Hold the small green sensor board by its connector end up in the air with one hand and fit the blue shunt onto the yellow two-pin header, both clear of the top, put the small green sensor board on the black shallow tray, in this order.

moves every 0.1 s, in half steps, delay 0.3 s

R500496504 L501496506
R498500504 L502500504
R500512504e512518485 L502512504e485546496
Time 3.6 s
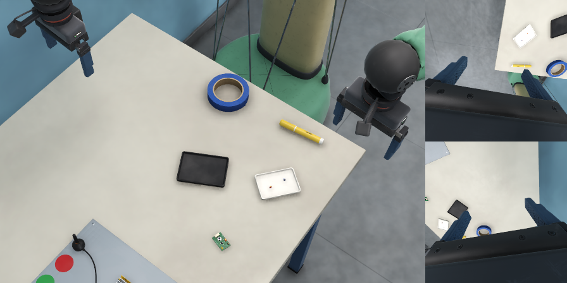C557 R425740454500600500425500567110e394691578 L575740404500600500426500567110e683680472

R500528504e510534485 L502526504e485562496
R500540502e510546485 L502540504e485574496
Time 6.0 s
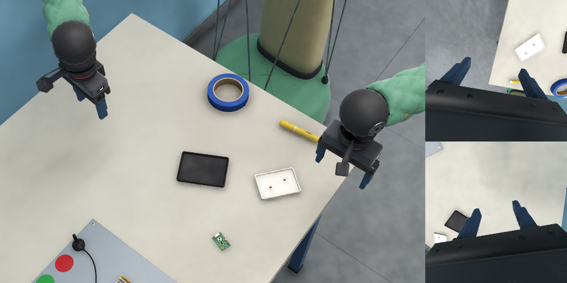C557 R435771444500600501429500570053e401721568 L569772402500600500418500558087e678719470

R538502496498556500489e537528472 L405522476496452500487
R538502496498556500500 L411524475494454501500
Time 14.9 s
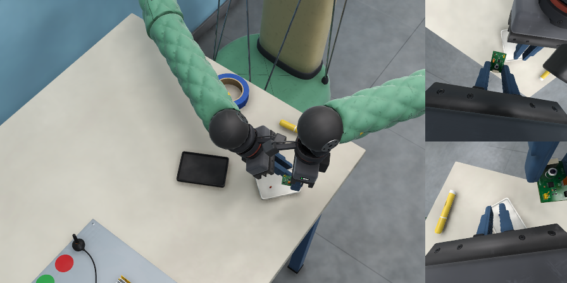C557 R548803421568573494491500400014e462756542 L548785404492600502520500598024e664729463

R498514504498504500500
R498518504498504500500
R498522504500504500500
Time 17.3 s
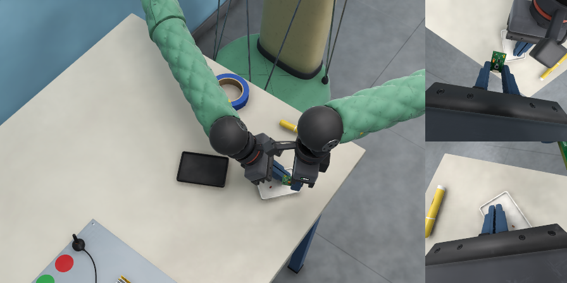C557 R548812421568573491487500401002e464759544 L548785404492600502520500598024e664729463

R474444499500502500500 L485498506
R459436496500504498500 L467502510
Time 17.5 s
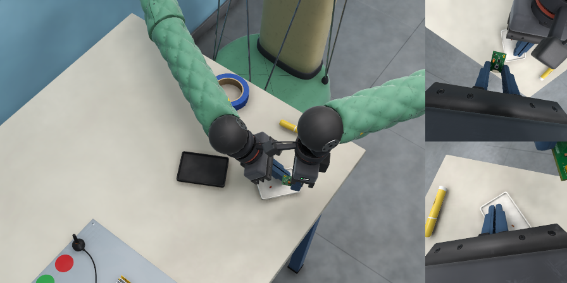C557 R548810421568573491487500401002e463759544 L548785404492600502520500598024e664729463

R445434496500504498500 L447506514
R435432495 L431508515
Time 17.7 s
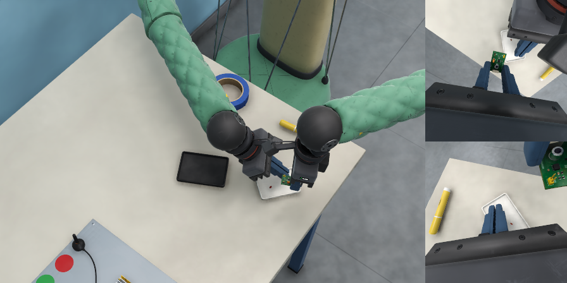C557 R546805420567573491486500401002e461757543 L548785404492600502520500598024e664729463

R427438494500504500500 L422508519
R424448490500504500500 L420508519
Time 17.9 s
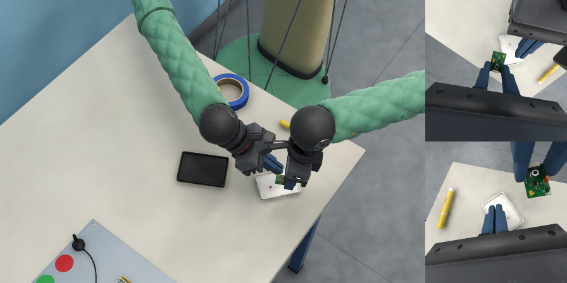C557 R541798420568573489484500401002e457755544 L543786405492600502520500598024e661731463

R418454487500504500500 L424508520
R428466486 L439506515
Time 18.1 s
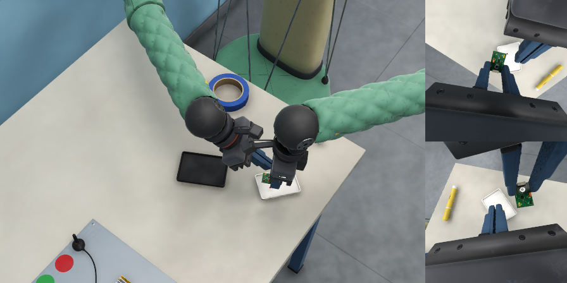C557 R533792419568573489484500401002e452752544 L535787406492600502520500598024e655736461

R446478486500502500500 L463502510
R466490486 L481500506
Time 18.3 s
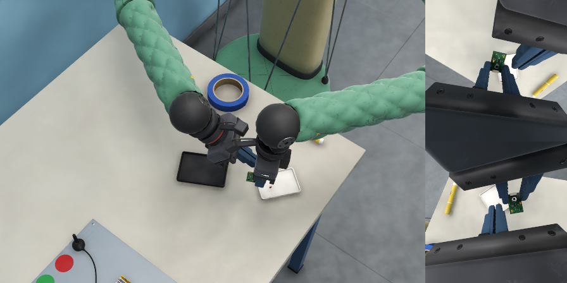C557 R525787417567573488482500402002e447749545 L527789408492600502520500598024e648741460

R485498488498502502500 L492498505
R499502494
